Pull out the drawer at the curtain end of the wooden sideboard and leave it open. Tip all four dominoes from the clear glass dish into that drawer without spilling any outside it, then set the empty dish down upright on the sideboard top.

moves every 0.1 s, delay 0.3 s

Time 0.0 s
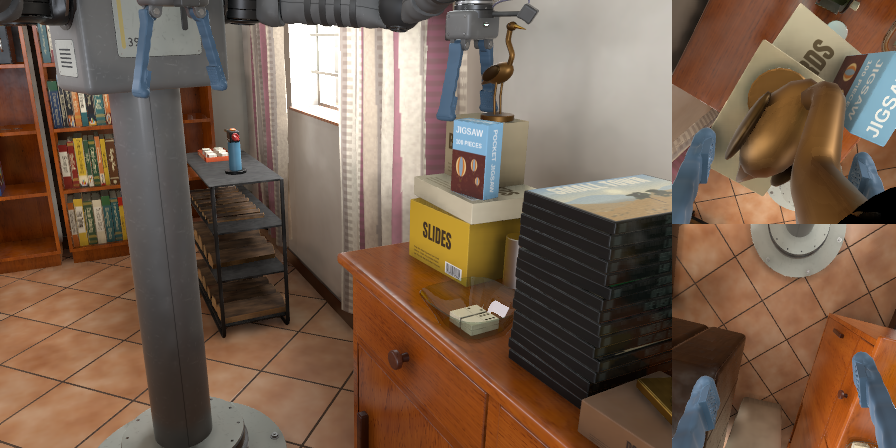C518 R443517487500600500569500572124e374471443 L560531511500600500431500428124e539483590

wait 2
Re497490500
R500500500500500500460e495484500
R501503499505505498460e487495498
R503509499513511494460
R506518497524521490475
R509526496533530488500
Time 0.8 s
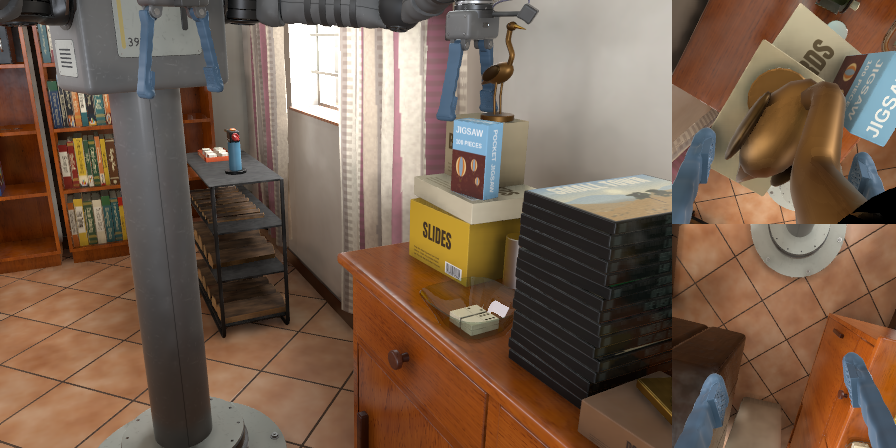C518 R443517487501600503571497570078e372467443 L560531511500600500431500428124e539483590

R511530494539537489500
R512532493542540491500
R513532492543542494500
R514533491543542497500
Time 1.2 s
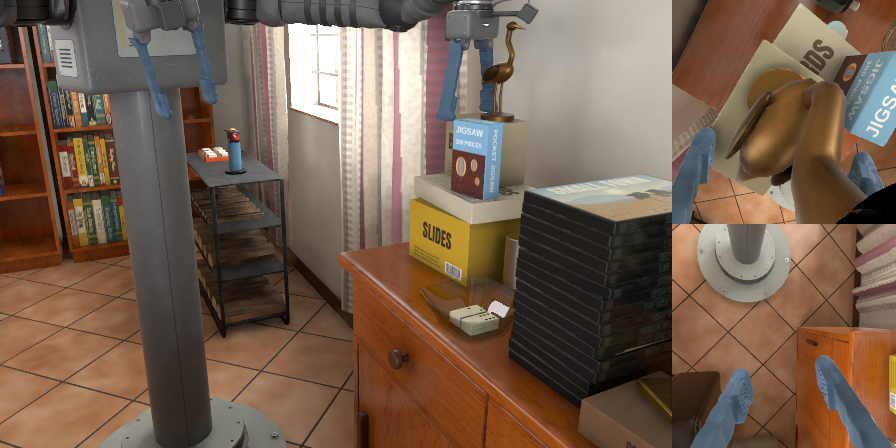C518 R446525486519593533586469539060e356487443 L560531511500600500431500428124e539483590

R514532491543541499500
R515532491544540501500
R516531491545539501500
R516530490546539501500
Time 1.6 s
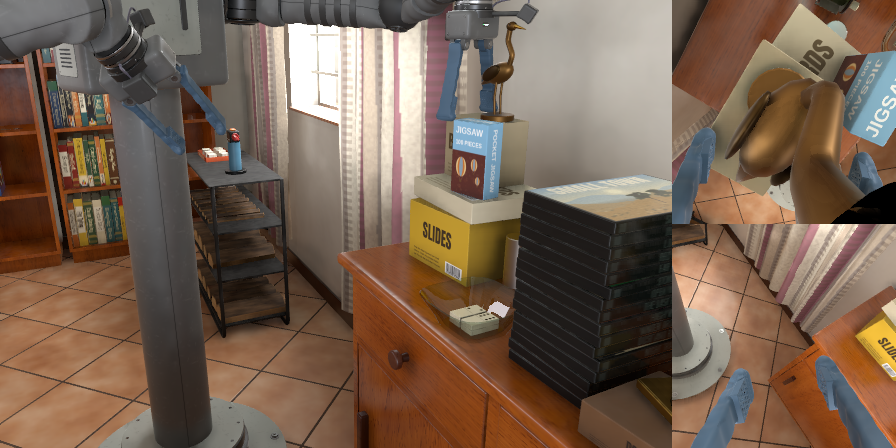C518 R450536483547566559588461473060e338509451 L560531511500600500431500428124e539483590

R516529490547537500500
R517528490548536500500
R517527491549535498500
R517526491550534497500
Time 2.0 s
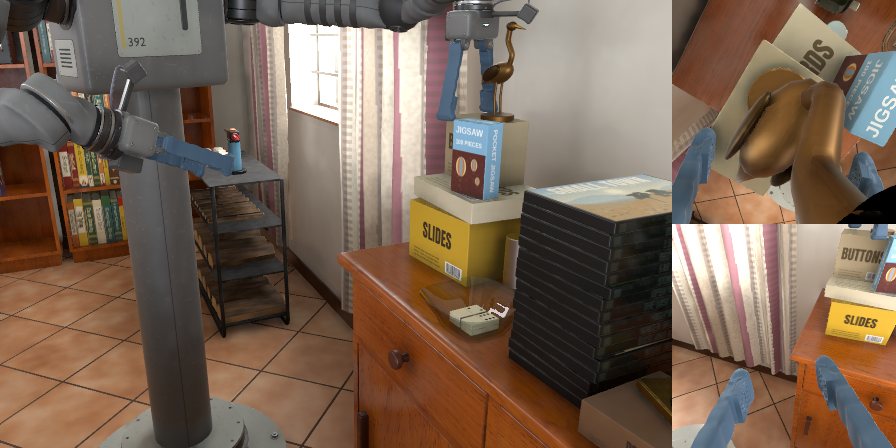C518 R456547480575532558563493422060e326525464 L560531511500600500431500428124e539483590

R517526491551532496500
R517526490552531494500
R518525491552530493500
R518526491553529492500
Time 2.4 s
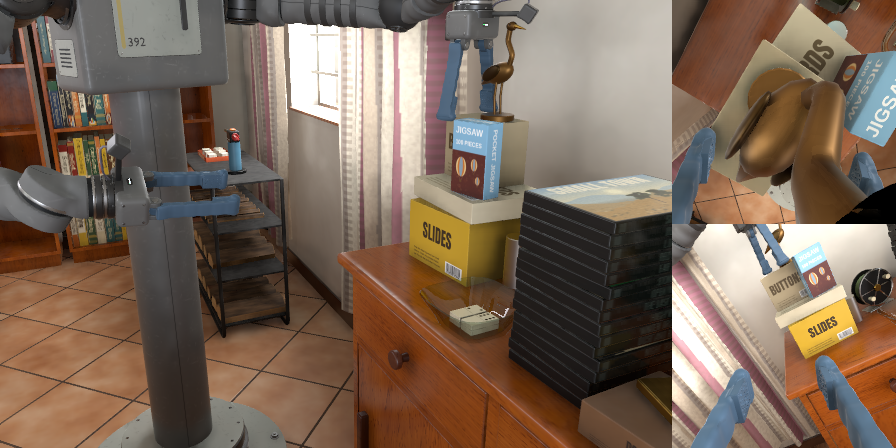C518 R462556476595501533529545415060e323543484 L560531511500600500431500428124e539483590

R519526491553527491500
R520527491553526490500
R522529492553526489500
R525532492554526489500
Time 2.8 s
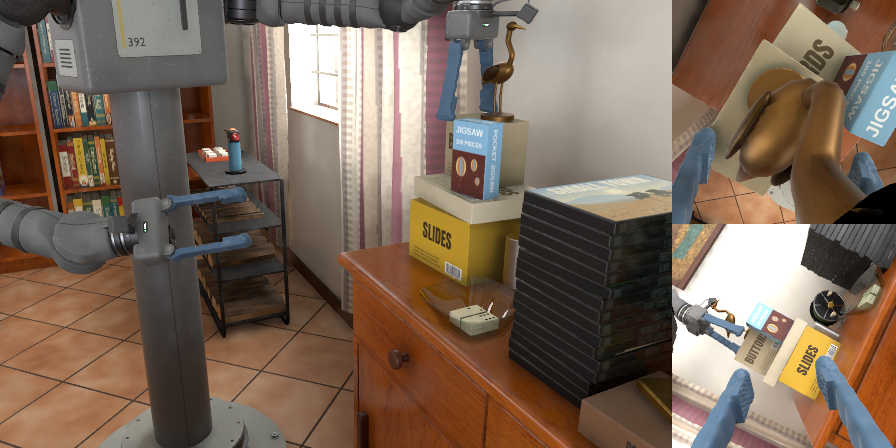C518 R468565472598484493511588453060e330560513 L560531511500600500431500428124e539483590

R531539492552525492500
R538545491550522496500
R547550494539511504500
R554551497525498514500
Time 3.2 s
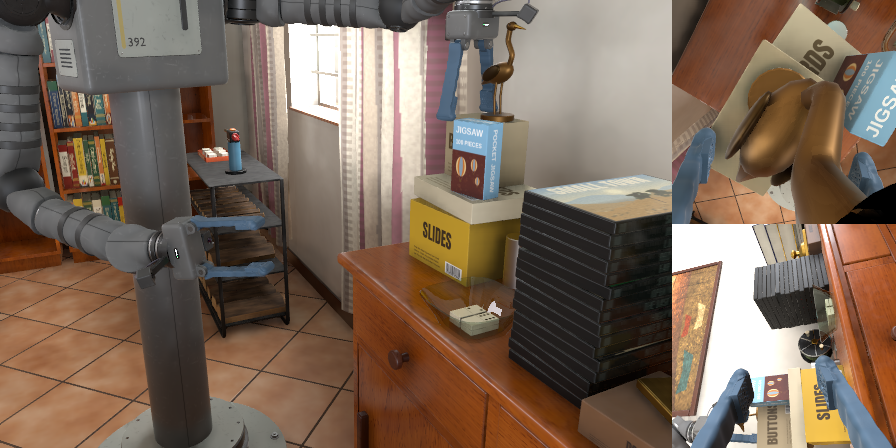C518 R477580468587493450519596519060e349566543 L560531511500600500431500428124e539483590

R556552497512487522500
R556551496505483527500
R551547494505486526500
R546540493508493523500e547485442
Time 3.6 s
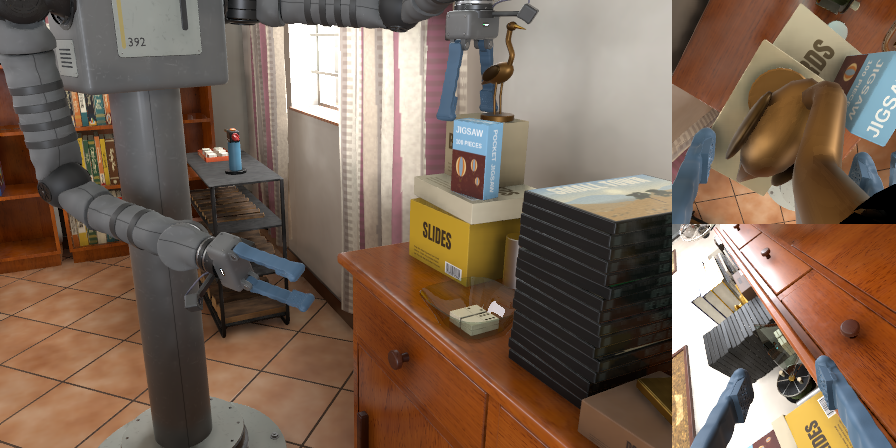C518 R493596467585518451508589546060e366567538 L560531511500600500431500428124e539483590

R538531494511499517500e549484467
R531521496511501512500e544485482
R520513497508502508500e530489489
R511505499e516494494
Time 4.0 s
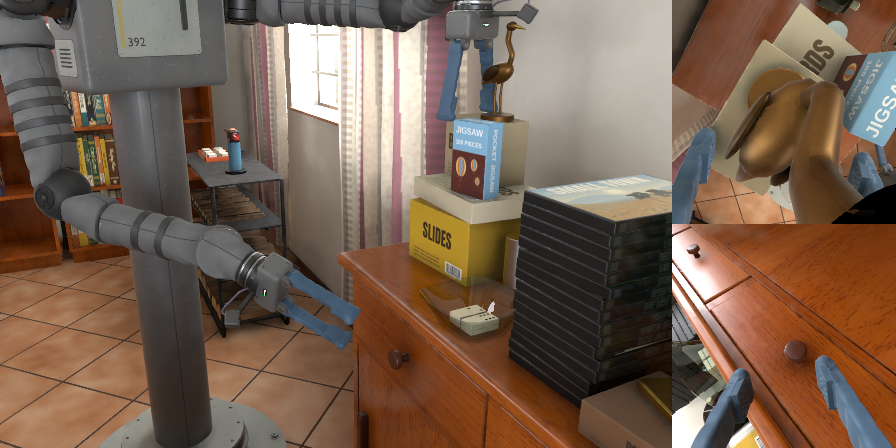C518 R510611465582544463479582553060e380563515 L560531511500600500431500428124e539483590

Re506497498
hold
hold
R501500499
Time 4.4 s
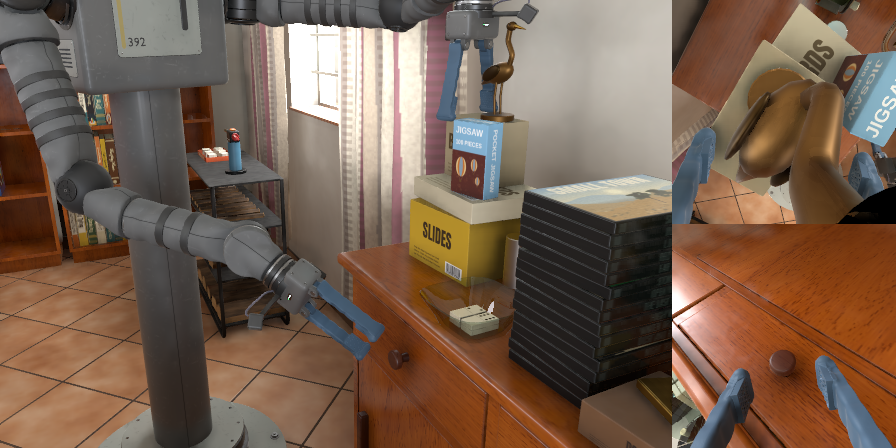C518 R515615464578552465475577559060e388560513 L560531511500600500431500428124e539483590

R508505496
R516510491
R523514488
R524515486
R521514489
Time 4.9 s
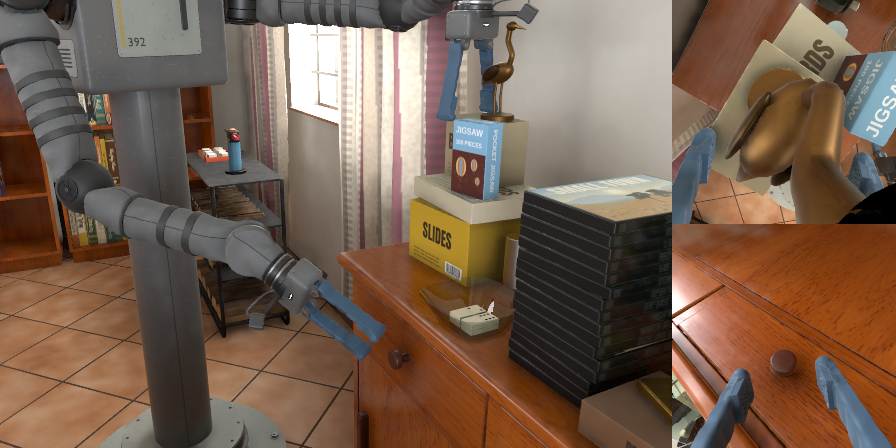C518 R517616463578552465475577559060e391558512 L560531511500600500431500428124e539483590

R516511491
R509506495
hold
R501501499500501501500
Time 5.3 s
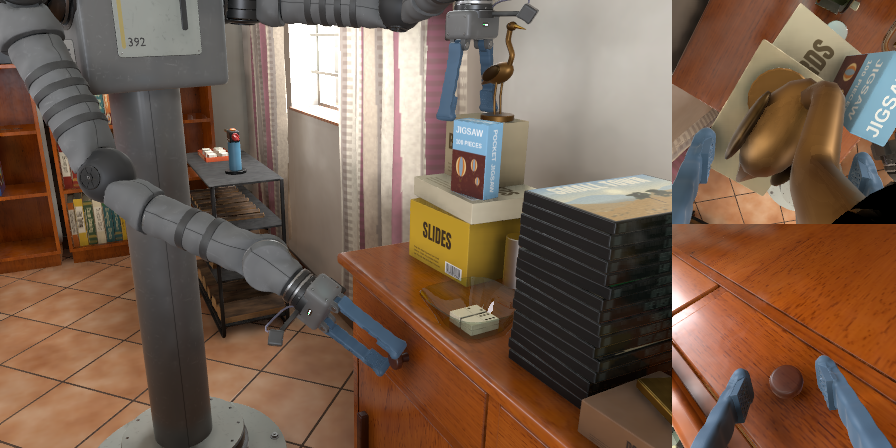C518 R525621459578552465475577559060e404551508 L560531511500600500431500428124e539483590

hold
hold
hold
R499500500500500500460
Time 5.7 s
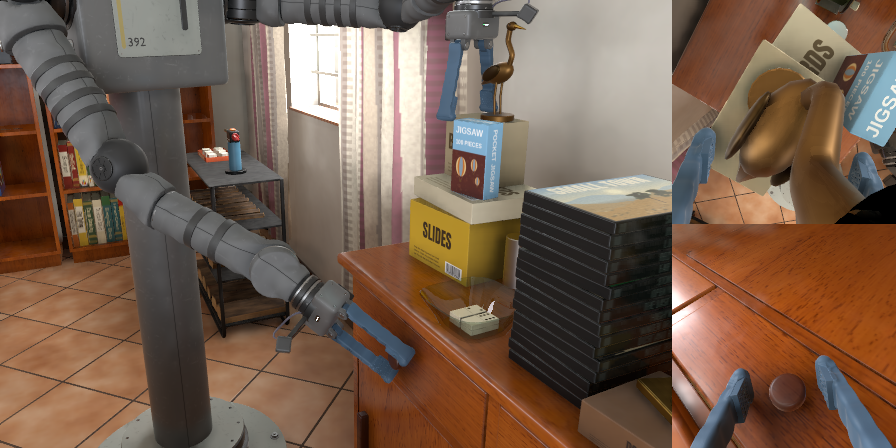C518 R527622458578552465475577559060e407549508 L560531511500600500431500428124e539483590

R500500500500500500460
R500500500500500500460
R500500500
R500500500500500500460
R501498499500500499472
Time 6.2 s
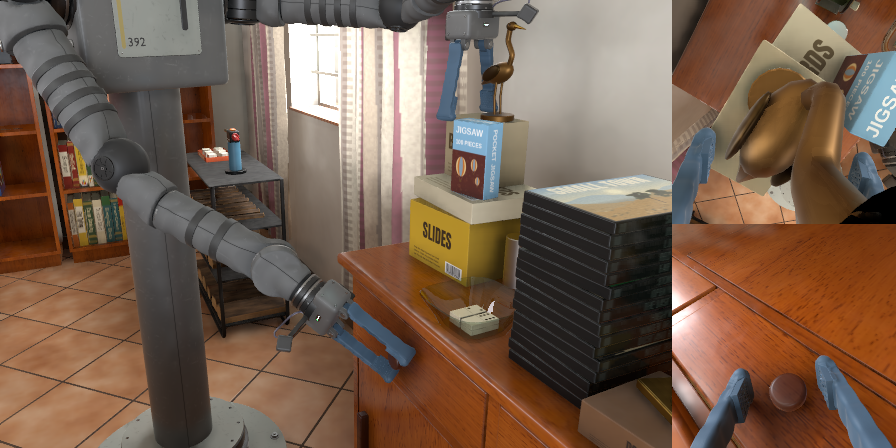C518 R527622458577553465475577559051e407549508 L560531511500600500431500428124e539483590

R500498498
R495498496
R487498493
R477498489
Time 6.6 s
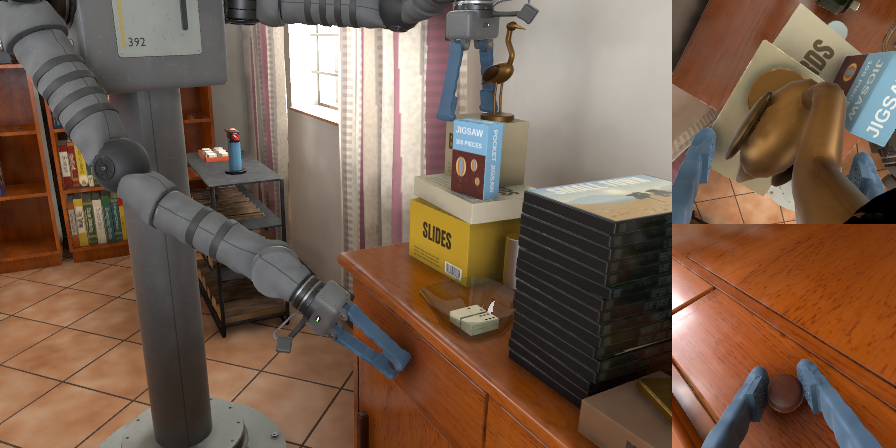C518 R526623458577553465474577559026e407549508 L560531511500600500431500428124e539483590

R469498485
R461498482
R455498479
R452498477
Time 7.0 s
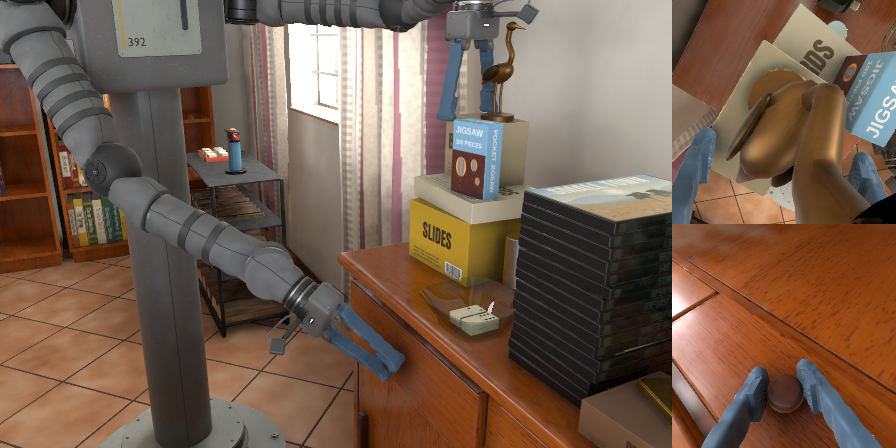C518 R521623456578553465474577559026e398553505 L560531511500600500431500428124e539483590

R451498476
R450498475
R450498475
R450497474
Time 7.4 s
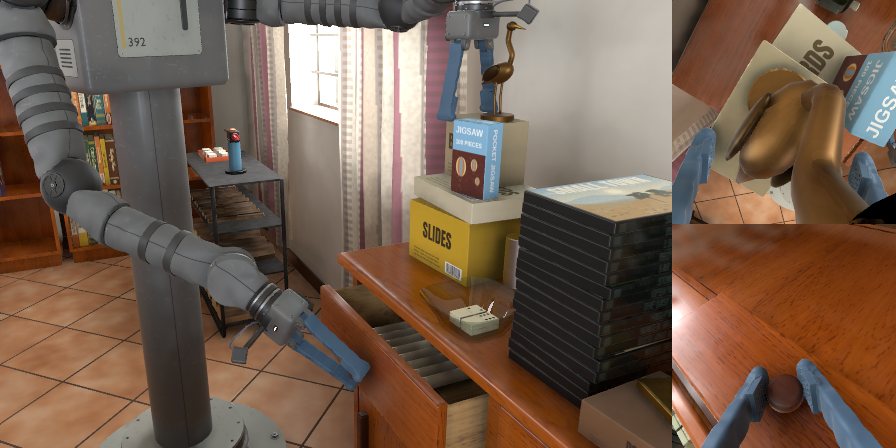C518 R504623449578552466474577559026e380558499 L560531511500600500431500428124e539483590

R450497474
R450497474
R450497474
R455497475
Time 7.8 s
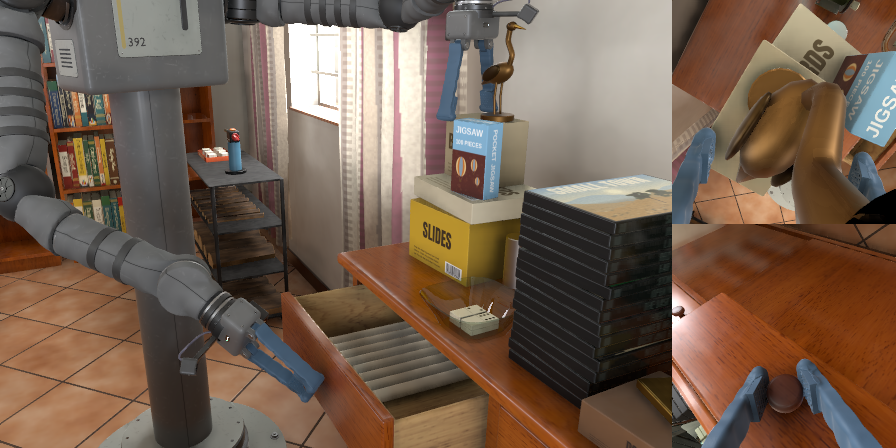C518 R488623442578553466474577559026e363557492 L560531511500600500431500428124e539483590

R461497477
R470497481
R477497484
R487497488
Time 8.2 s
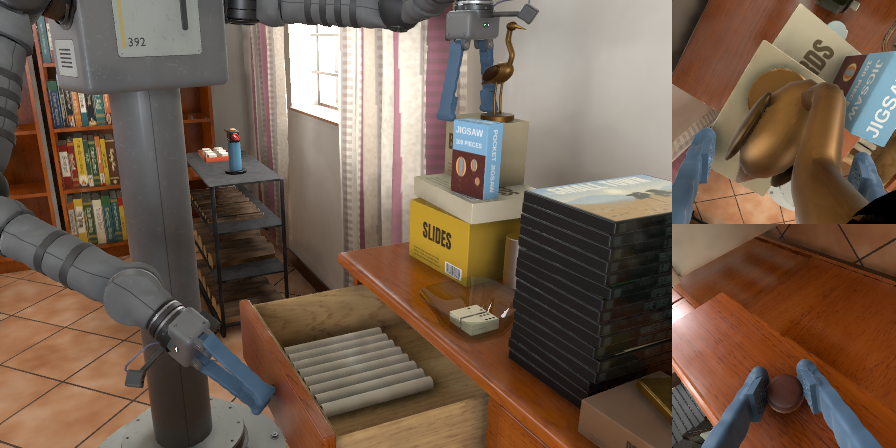C518 R471623435578552466474577559026e349553486 L560531511500600500431500428124e539483590

R494497491
hold
hold
R500497493500501500520
